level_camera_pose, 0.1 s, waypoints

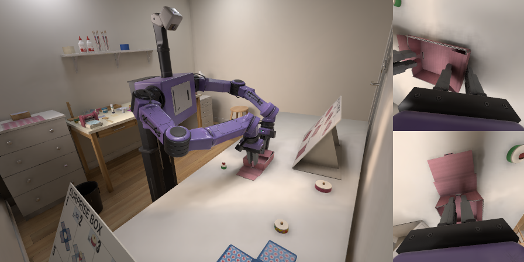R 226 508 817, 12 98 14, -77 0 64, 16. L 306 515 918, -19 95 -24, 61 30 73, 34. Camera 552, -3 37 93, 100 9 0
R556627454512598514423500564016 L577629480481595476561530573034

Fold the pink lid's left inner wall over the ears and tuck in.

R557629454511598513423500563019 L577630479485597483562523575033
